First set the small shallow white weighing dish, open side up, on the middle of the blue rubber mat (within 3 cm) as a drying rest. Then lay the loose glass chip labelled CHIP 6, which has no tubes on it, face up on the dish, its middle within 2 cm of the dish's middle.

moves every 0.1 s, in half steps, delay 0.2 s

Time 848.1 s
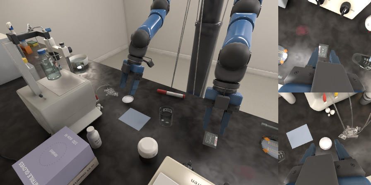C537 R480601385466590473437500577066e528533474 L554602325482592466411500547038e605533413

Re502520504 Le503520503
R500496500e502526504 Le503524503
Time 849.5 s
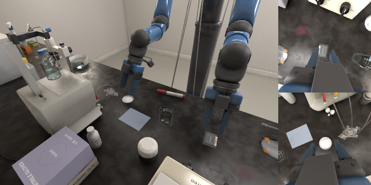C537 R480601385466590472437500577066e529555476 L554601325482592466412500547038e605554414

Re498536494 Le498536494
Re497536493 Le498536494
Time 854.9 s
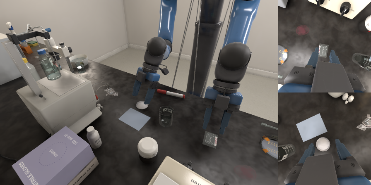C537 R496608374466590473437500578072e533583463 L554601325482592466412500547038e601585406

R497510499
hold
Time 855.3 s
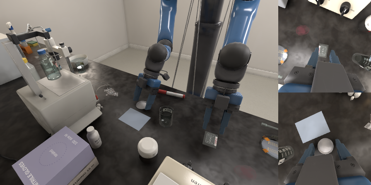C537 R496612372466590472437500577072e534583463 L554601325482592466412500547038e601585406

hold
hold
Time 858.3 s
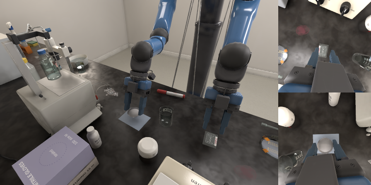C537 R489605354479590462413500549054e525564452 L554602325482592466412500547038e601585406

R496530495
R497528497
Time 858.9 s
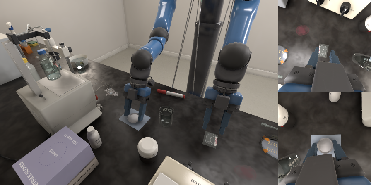C537 R488612353479590462413500549054e525563451 L554602325482592466412500547038e601585406

R500500500500500500514
hold
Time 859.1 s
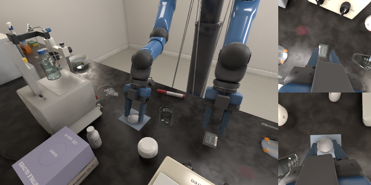C537 R488612353479590462413500549054e525563451 L554601325482592466412500547038e601585406

hold
hold
hold
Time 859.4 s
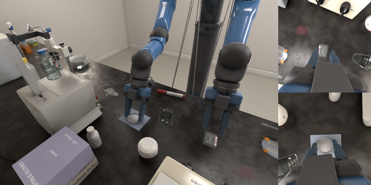C537 R488612353479590462413500549057e525563451 L554601325482592466412500547038e601585406

hold
R501492502
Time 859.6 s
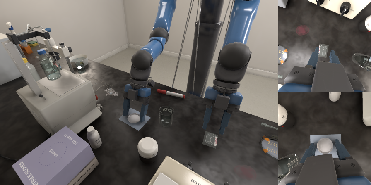C537 R488613353479590462413500549068e525563451 L554602325482592466412500547038e601585406

R499480503
R494462507
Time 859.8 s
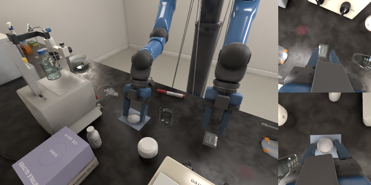C537 R488612353479590462413500549068e525563451 L554602325482592466412500547038e601585406

R487442514
R477428523
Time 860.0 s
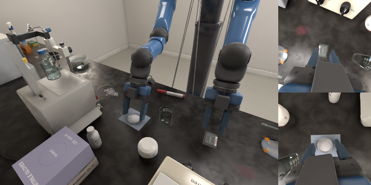C537 R488610353479590462413500549068e525564451 L554602325482592466412500547038e601585406

R465416530
R453410537
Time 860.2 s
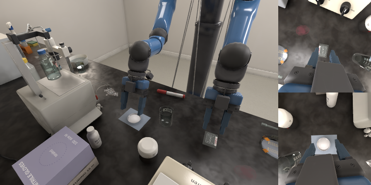C537 R486603355479590462413500549068e524564452 L554602325482592466412500547038e601585406

R445414545
R438426548
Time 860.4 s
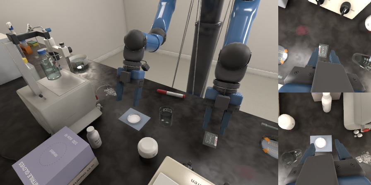C537 R482593358479590462413500549068e522564452 L554602325482592466412500547038e601585406

R429438552
R429452552
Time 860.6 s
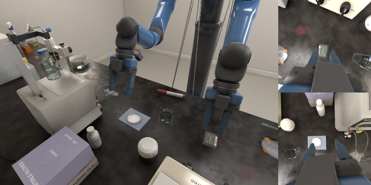C537 R475584364479590462413500549068e518563453 L554601325482592466412500547038e601585406

R436472549
R449486539
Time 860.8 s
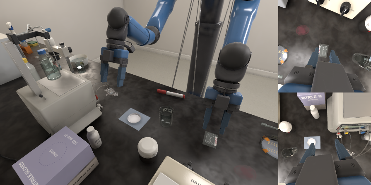C537 R467578369479590462413500549068e513561455 L554602325482592466412500547038e601585406

R462496529
R477498516
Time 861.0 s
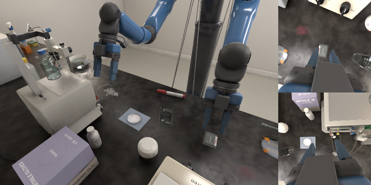C537 R460575374479590462413500549068e509561457 L554601325482592466412500547038e601585406

hold
hold
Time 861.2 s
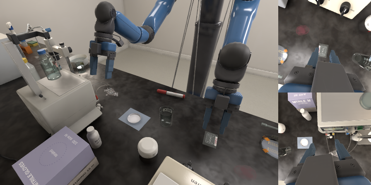C537 R457575377479590462413500549068e506561458 L554601325482592466412500547038e601585406

hold
hold
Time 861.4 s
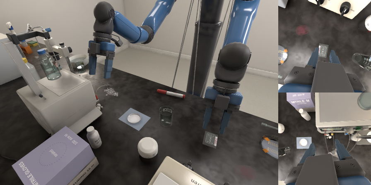C537 R456575377479590462413500549068e506561459 L554601325482592466412500547038e601585406

L502512499
L504528494
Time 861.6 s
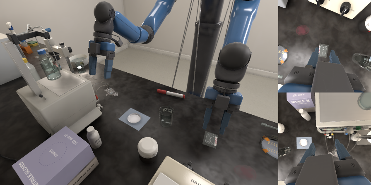C537 R456575377479590462413500549068e506561459 L554602325482592466412500547038e601585406

L503538492
L501538491501500502500
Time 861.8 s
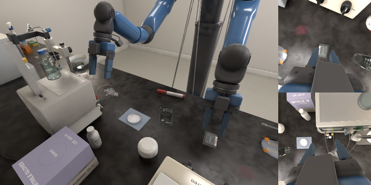C537 R456575377479590462413500549068e506561459 L555604324482592466412500547038e601585406

L500534494
L498526496
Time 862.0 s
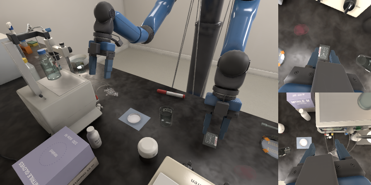C537 R456575377479590462413500549068e506561459 L555608323482592466412500547038e602586406

L499516498
L499508498
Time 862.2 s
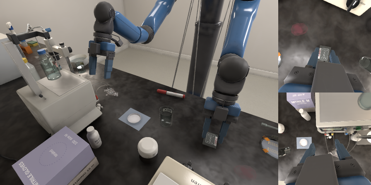C537 R456575377479590462413500549068e506561459 L555611323482592466412499547038e602587407

hold
L500500500
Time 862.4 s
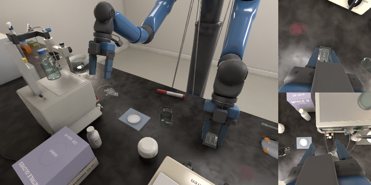C537 R456575377479590462413500549068e506561459 L554613322482592466412499547038e602587407

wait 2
L500498500500502500487
hold
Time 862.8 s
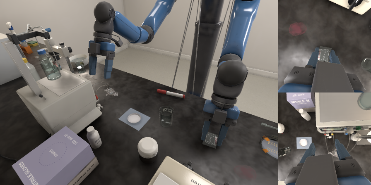C537 R456575377479590462413500549068e506561459 L554613322482592466412499547038e602587407

hold
hold
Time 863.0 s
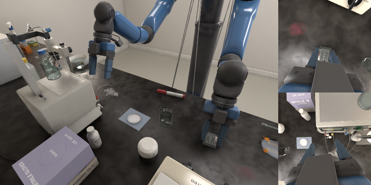C537 R456575377479590462413500549068e506561459 L554613322481592466412500547038e602587407

hold
L500500500500500500497
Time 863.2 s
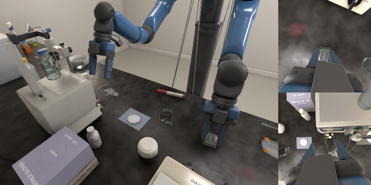C537 R456575377479590462413500549068e506561459 L554613322481592466412499547029e602587407

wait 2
L498490501
L494476500
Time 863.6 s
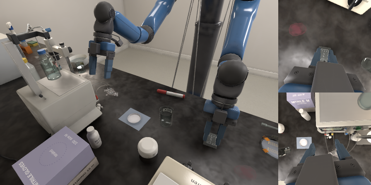C537 R456575377479590462413500549068e506561459 L554613322481592466412499547027e602587407

L484462498500502500500
L470452495500504500500
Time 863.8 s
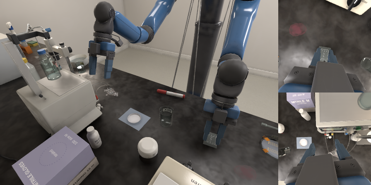C537 R456575377479590462413500549068e506561459 L554612322481592466412499547027e602587407

L448442494500508500500
L430438493500512500500
